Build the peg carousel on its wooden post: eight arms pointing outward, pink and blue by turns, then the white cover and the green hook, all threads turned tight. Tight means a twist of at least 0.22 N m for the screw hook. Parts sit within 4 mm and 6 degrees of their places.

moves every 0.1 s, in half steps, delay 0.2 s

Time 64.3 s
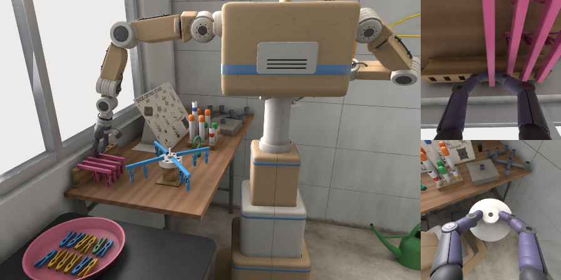C522 R600601624445565553570500572026t500478646i500521647e690554562 L382636554470595509473500404005t500512645i500491646e422518555

L505388498500506500500
L508378497500514500500
L520398493499532497500
L535422489499552497500
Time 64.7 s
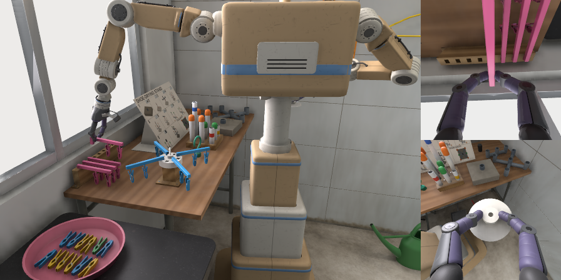C522 R600601624445565553570500572026t500478646i500521647e690554562 L382616554470595509470500405005t500512645i500491646e423499552

L548452486499570497500
L557476483499584497500
L562492483497590497500
L562496481497590497500
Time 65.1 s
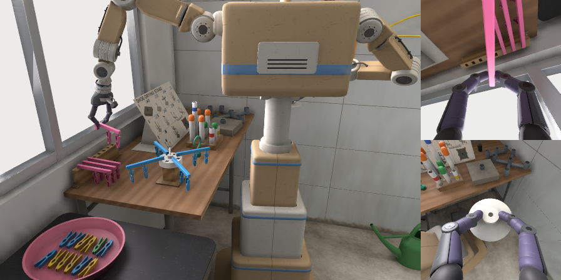C522 R600601624445565553570500572026t500478646i500521647e690554562 L390602552477595519435499424005t500512645i500491646e427484550

L562498483498590499500
L562498483498592499500
L562498483498592499500
L561496485497590501500
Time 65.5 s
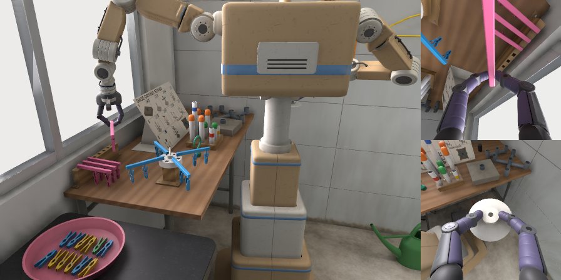C522 R600601624445565553570500572026t500478646i500521647e690554562 L403602549494596527402499480005t500512645i500491646e426486550

L561496485497590501500
L563498486497590501500
L561498485497590501500
L560498487497590501500
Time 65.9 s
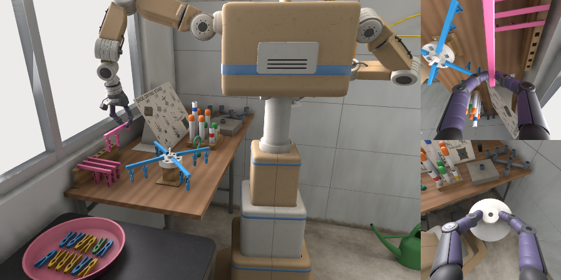C522 R600601624445565553570500572026t500478646i500521647e690554562 L416602546511597524410499545005t500512645i500491646e426487554

L562496487497590501500
L562496487497590501500
L563498486499592502500
L563502486499588502500
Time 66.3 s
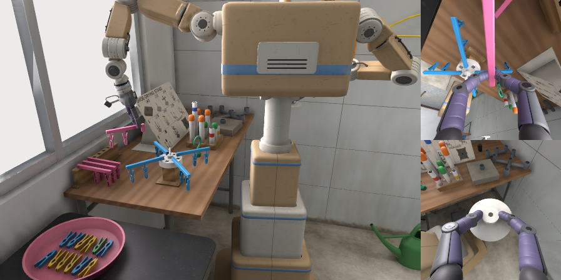C522 R600601624445565553570500572026t500478646i500521647e690554562 L429602544521597511456499590005t500512645i500491646e427485560

L558516488499578502500
L550536489497566501500
L537562490497544501500
L523578492497522501500
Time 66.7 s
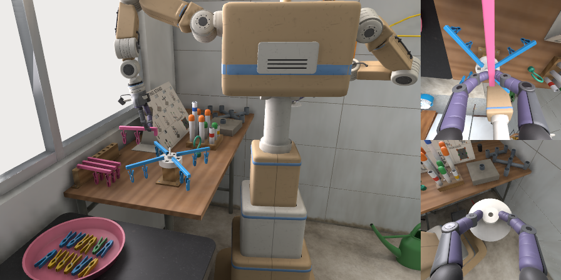C522 R600601624445565553570500572026t500478646i500521647e690554562 L442605541522597497514500599004t500512645i500491646e428485566

L512570497
L505550498499498502500
L503524499
L503508499
